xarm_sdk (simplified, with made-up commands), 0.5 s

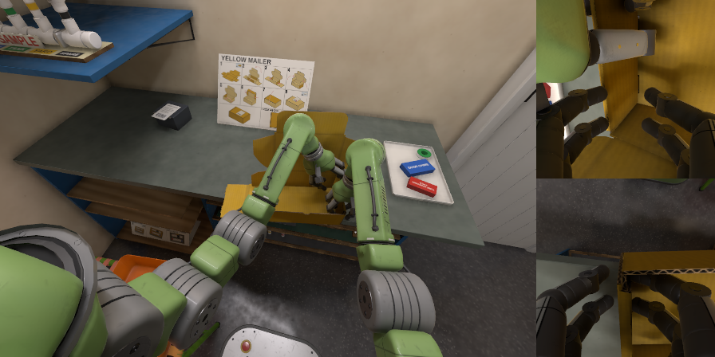R 536 -116 836, 0 0 -100, -18 98 0, 19, tips 19 -24 150, 18 11 142, -18 12 143, -18 -22 150. L 615 -73 882, 13 -50 -86, -9 85 -51, 37, tips 18 26 147, 18 -26 146, -18 -26 146, -18 26 147. Base. Head 14 50. Camera 105 19 1460, 62 15 -77, 24 -97 0
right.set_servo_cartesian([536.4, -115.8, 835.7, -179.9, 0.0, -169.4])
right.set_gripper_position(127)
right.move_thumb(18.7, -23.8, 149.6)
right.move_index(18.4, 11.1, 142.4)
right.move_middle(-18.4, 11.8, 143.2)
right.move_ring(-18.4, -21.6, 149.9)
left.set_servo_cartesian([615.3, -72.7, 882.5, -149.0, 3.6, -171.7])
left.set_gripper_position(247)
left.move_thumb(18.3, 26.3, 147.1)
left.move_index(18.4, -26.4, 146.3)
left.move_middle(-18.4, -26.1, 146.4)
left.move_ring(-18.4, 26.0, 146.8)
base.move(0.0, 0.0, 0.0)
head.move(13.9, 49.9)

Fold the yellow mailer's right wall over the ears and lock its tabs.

right.set_servo_cartesian([537.7, -116.4, 835.2, -179.9, 0.0, -169.4])
right.set_gripper_position(75)
right.move_thumb(18.7, -7.3, 146.3)
right.move_index(18.4, 19.0, 146.2)
right.move_middle(-18.4, 18.7, 146.1)
right.move_ring(-18.4, -5.2, 146.2)
left.set_servo_cartesian([614.7, -70.6, 869.2, -150.8, 3.8, -171.7])
left.set_gripper_position(148)
left.move_thumb(18.3, 26.5, 147.2)
left.move_index(18.4, -6.3, 142.2)
left.move_middle(-18.4, -26.5, 146.3)
left.move_ring(-18.4, 25.7, 146.9)
base.move(0.0, -0.1, 0.0)
head.move(13.8, 49.8)
